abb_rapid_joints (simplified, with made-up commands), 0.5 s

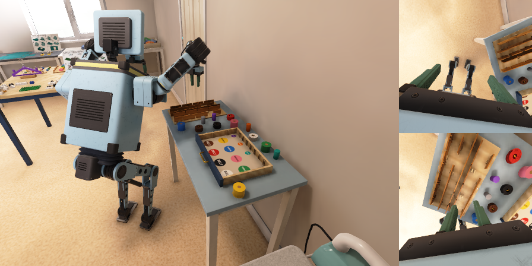R joints 18 133 17 111 129 -74 42, 442 -373 233, -1 0 -100, -26 -97 1, 37. L joints 152 17 -81 106 122 -98 94, 366 16 303, 0 0 -100, 0 -100 0, 110. Torso joints 325. Base. Camera -846 -826 720, 80 27 -54, 31 -95 -2
T_ROB_R: MoveAbsJ [17.8,133.0,16.5,110.7,128.6,-74.5,42.5], v10, fine, tool0;
T_ROB_R: g_MoveTo 37.2;
T_ROB_L: MoveAbsJ [151.9,16.6,-80.9,105.9,122.1,-97.9,93.9], v10, fine, tool0;
T_ROB_L: g_MoveTo 110.0;
Set_torso [324.7];
Set_base [0.0,0.0,0.0];

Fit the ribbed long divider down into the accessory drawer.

T_ROB_R: MoveAbsJ [-3.2,135.5,30.9,110.4,120.3,-66.5,75.2], v300, fine, tool0;
T_ROB_R: g_MoveTo 23.6;
Set_base [0.0,0.1,0.0];
